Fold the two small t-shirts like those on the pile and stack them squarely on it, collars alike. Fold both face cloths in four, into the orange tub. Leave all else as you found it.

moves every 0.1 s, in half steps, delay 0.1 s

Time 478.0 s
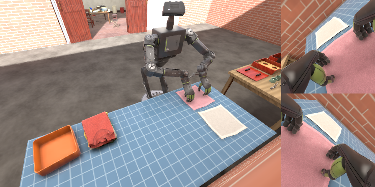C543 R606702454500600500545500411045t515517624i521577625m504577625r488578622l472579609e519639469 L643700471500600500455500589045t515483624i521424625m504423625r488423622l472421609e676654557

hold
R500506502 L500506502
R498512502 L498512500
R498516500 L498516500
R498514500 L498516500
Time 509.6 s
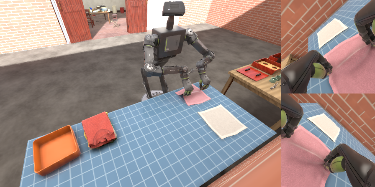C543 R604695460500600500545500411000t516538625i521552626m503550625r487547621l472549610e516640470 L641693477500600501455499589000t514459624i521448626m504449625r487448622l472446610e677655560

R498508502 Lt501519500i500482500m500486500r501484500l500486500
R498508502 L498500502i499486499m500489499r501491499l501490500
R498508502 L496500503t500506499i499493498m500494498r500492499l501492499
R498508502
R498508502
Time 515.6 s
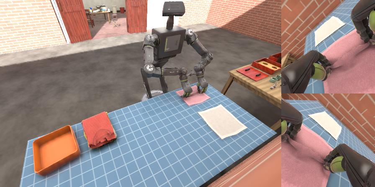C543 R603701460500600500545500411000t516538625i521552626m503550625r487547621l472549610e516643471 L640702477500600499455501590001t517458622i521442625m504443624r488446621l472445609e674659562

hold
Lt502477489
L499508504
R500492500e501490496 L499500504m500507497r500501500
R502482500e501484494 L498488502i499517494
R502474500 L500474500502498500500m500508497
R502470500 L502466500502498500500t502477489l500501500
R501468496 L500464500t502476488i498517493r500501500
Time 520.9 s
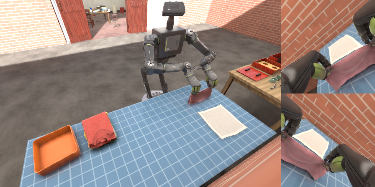C543 R611677444512596475543472414000t516539625i521553626m503550625r487547621l472549610e517634468 L648676462513596474457530585000t516457623i520441626m504444625r488449621l472448609e677652557

R485512531487500494500 L485512531489500494500r500501500
R483514533487500494500 L485514533487500494500e505512528
R483516533487500494500 L483516533487500494500
R483518533487500494500 L483516531487500494500
R483522533487500494500 L483520533489500494500m500509496
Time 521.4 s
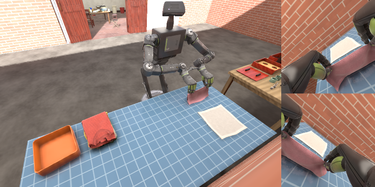C543 R607681452518591464541459418000t516539625i521553626m503550625r487547621l472549610e514640470 L644679470519591463459542581000t516457622i520441626m504443625r488450621l472448609e677657565

R483524533487500494500 L485524533487500494500
R483526533487500494500 L485526531487500494500
R485526533487500492500e496524511 L483526531487500494500
R485526531487500494500 L483526531489502494500
R485526531489500496500 L485526531489500494500
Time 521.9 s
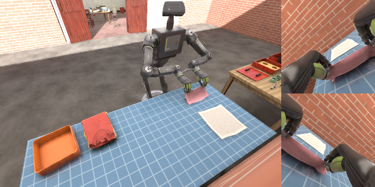C543 R603687460524585453538447424000t516539625i521553626m503550625r487547621l472549610e511648474 L640685477524585452462553575000t516456622i520441626m503443625r488450621l472448609e676663573

R487526529489500496500 L487524529489500494500
R486528527489500496500 L486526527491500495500e493510519
R488526524491500495500 L488526524491500495500
R489526522493500495500 L489524522491500495500
R489524522493500497500 L489524522493500497500
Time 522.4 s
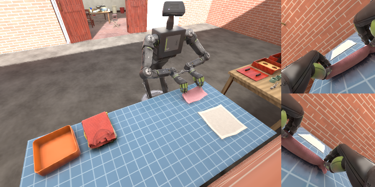C543 R600693467528579445536439430000t516539624i521553626m503550625r487547621l472549610e510654478 L637692484528579445465562570000t516456622i520441626m503443625r488450621l472448609e673667579

R489524520493500497500 L489524520493500497500
R489524518493500497500 L491522518493500497500t503476488
R491522518493500497500e503512508 L491520518496500499500
R492518515 L492518515496500499500
R495512509498500498500 L495512509
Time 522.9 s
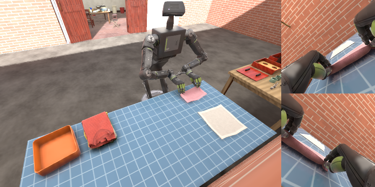C543 R597699472530575441534434433000t516540624i521553626m503550625r487547621l472549610e511658480 L635697489530575441466566567000t516456622i520441626m503443625r488450621l472448609e671669583

Lm502510496
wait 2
Ll500501500
hold
R500502498 L500502500
hold
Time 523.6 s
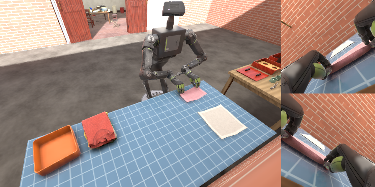C543 R597700473530574440533433434000t516540624i521553626m503550625r487547621l472549610e511659481 L634698489530574440466567566000t516456622i520441626m504443626r488450621l472448609e671670583

hold
hold
R498500502t503528487i498482492m501495497r500502501l500502500 Lt502479490i500518493m500508496r500499501l500498500
Rt501512494i499494497m501504499r500508501l499509501 L498500502t501494496i501508496m500501498r500492501l499493501
R498500502t500493499i499509500m501514501r499520502l498516501 Lt499511501i501496498m500492499r500484501l500485501
R499500504t499486500i499513500m501512500r500514500l500516500 L499500504t499517502i500492499m501490500r500488500l500488500
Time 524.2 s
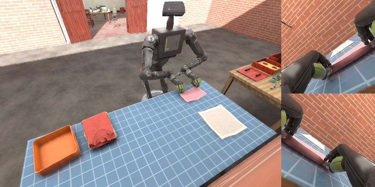C543 R597700473530574440533433434001t515540623i522556626m504555624r487555622l471557610e510659481 L634698489530574440466567566003t516458622i521440625m504441625r487442622l472441610e671670583

Rt500484501i499516500m500515501r501507499l500512499 L499500504t498519503i500491500m500490501r500492499
R499502504t500490501i500508499m500507500r501506499l501505499 L497500505t499511502i500494501m500495501r500495499l500494499
Rt500497501i500501499l501503499 Lt500503500i500499500m500499500
R497500505r500504500 L497500505
R494498511500500502500t500501500 L494498511502500500500
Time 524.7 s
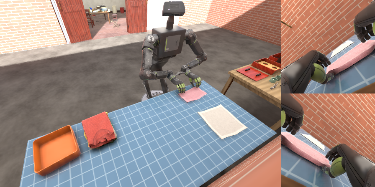C543 R597700473530574440533433434027t515525625i521568625m504568625r488568622l472569609e510659481 L634698490530574440466567566027t515474624i521432625m504432625r487432621l472430609e671670584

R491498518 L491496518t500499500
R489496522502500502500 L489496522502500500500
R489496522 L489496522502500502500e503498504
R491490518504500501500 L491490518504500501500
R492484515507500503500 L492484515505500503500
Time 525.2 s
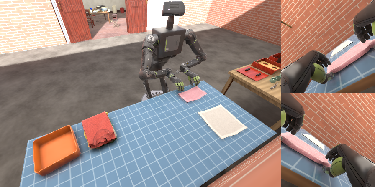C543 R594698479529576442534435432026t515526624i521567625m504568625r488568622l472569609e509660482 L631696496529576442466565568026t515474624i521432625m504432625r487432621l472430609e671670585

R492480515507500503500 L492482515507500503500
R492482515505500503500e501492494 L494482513507500503500
R495490509 L495488509
hold
hold
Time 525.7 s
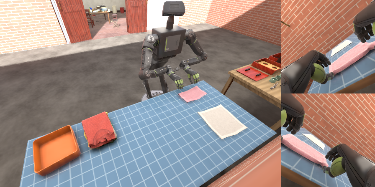C543 R592694481527579445536438430026t515526624i521567625m504568625r488568622l472569609e509659481 L630692498528579445465561571026t515474624i521432625m504432625r487432621l472430609e672669586

hold
R499486496507494503500t500493500i500506500m500506500r500507500l500507500 L502496500502500502500
R500468490513488506500 L506490501507500503500
R502460486515484508500t500495500i500505500 L509486503507500503500
R504462485515482508500 L509484503507500503500
R504468487515480508500e471444474 L511484502509500505500
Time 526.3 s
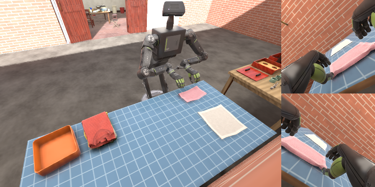C543 R593688479528585455545447429038t515520625i521573625m504574625r488574622l472576609e503650476 L631690499526582448464558573026t515474624i521433625m504432625r487432621l472430609e673667585

R506474487514478510500 L512484502509500505500
R508484485514476510500 L514484502509500505500
R512490484514474510500 L514482502509498505500
R515492483512474510500 L515482504509500505500
R520492485510472511500 L516482501509500505500
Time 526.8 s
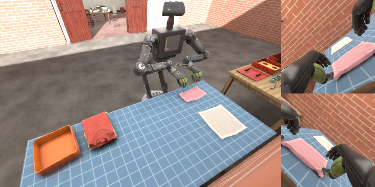C543 R595683476528592473565461435039t515520625i521573625m504574625r488575622l472576609e497636472 L634685499522587455461550577026t515474624i521433625m504432625r487432621l472430609e677664585

R524494484510470511500e496450487 L518484501509500505500
R526494486508468511500e504448485 L518484501509500505500
R528496487508466511500e512450486 L518482501509500505500
R531498489508466513500e522448484 L521482503509500505500
R531496489506466511500e528448485 L523482502509500505500
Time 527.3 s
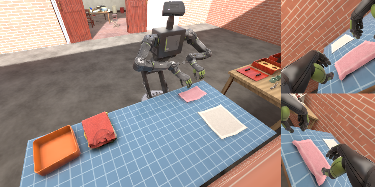C543 R602682473523596488585474455039t515520625i521573625m504574625r488575622l472576609e499622468 L639680500518591463459541581026t515474624i521433625m504432625r487432621l472430609e682658585

R529496491504466512500e532446487 L522484500509500505500
R527498493504466512500e540438487 L524484500509500503500
R528500495504466510500e551430489 L524484500509500503500e507484503
R526502498504466510500e560424494 L526484498509500505500e518470501
R524502500502466510500e567424501 L526486498509500505500
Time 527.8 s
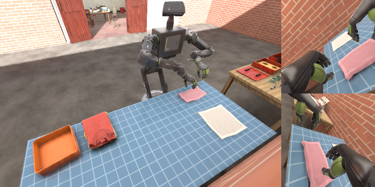C543 R610681471515599498597485484039t515520625i521573625m504574625r488575622l472576609e512605465 L646676500514595471458532585026t515474624i521433625m504432625r487432621l472430609e686651585

R522502498499470508500e561442504 L526486498507500503500
R520504499499474508500e545478503 L524488498507500503500
R520506501499474508500 L524490496507500503500
R521510503499470508500 L524490496507500503500
R521508503499468506500 L526490496507500503500
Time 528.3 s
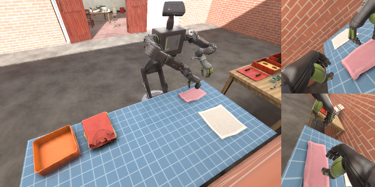C543 R616682470507600500599493511039t515520625i521573625m504574625r488575622l472576609e522603465 L653672499511597477457525587026t515474624i521433625m504432625r487432621l472430609e690644587

R521508505499470506500 L526488496505500503500
R519508507499472504500 L526490496505498503500
R517510507499474504500 L524492496504500501500
R517510505499476504500 L522492496504500501500
R517508503498478502500 L520492497504500501500
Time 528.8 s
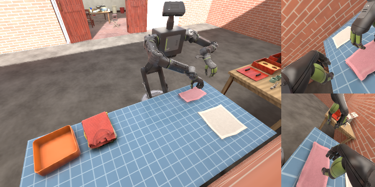C543 R621684471502600501593498536039t515520625i521573625m504574625r488575622l472576609e529614465 L660670498509598482456520588026t515474624i521433625m504432625r487432621l472430609e692640589

R511506504498484502500 L514494498
hold
L500500502500500500500
L498500502
hold
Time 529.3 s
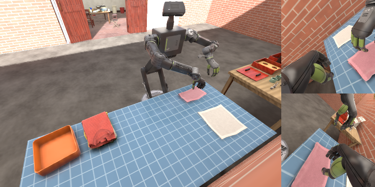C543 R624685471500600500589500545039t515520625i521573625m504574625r488575622l472576609e532615466 L662668498508598484456518588026t515474624i521433625m504432625r487432621l472430609e692639589

hold
hold
L496502503
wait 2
R498504502
R494520503500498500500
R492536503500496500500e502518502
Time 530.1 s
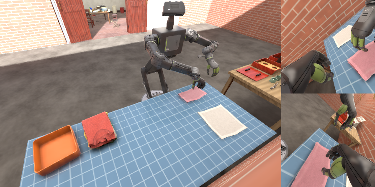C543 R623686471500600500589500545039t515520625i521573625m504574625r488575622l472576609e532617466 L662669498508598484456518588026t515474624i521433625m504432625r487432621l472430609e692639589

R490548504500494500500e505524503
R489554506500494500500
R489552506498494500500
R491544506498494500500
R494524503
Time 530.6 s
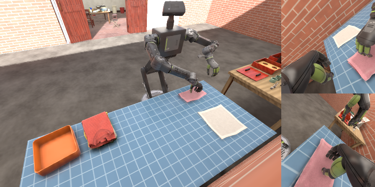C543 R621699472500600500587500550039t515520625i521573625m504574625r488575622l472576609e533624467 L662669498508598484456518588026t515474624i521433625m504432625r487432621l472430609e692638589

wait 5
R498500502
hold
hold
hold
R498504500
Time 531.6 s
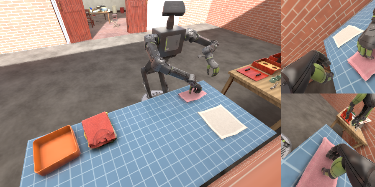C543 R621701473500600500586500550039t515520625i521573625m504574625r488575622l472576609e532625467 L662669498508598484456518588026t515474624i521433625m504432625r487432621l472430609e692638589

R498512500
R498516502
R498518502
R498516500
R496512501i500501500
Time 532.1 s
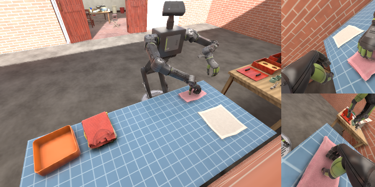C543 R621703473500600500586500550039t515519625i521573625m504573625r488575622l472576609e533627467 L662668498508598484456518588026t515474624i521433625m504432625r487432621l472430609e692638589

Rm500501501 L498500500
R496510501
R496508501
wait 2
Rm499501501
Ri500502501
R498508500
hold
Ri500502500
hold
Rt500505500i500494500m500495500r500495500l500494500
Ri500495500
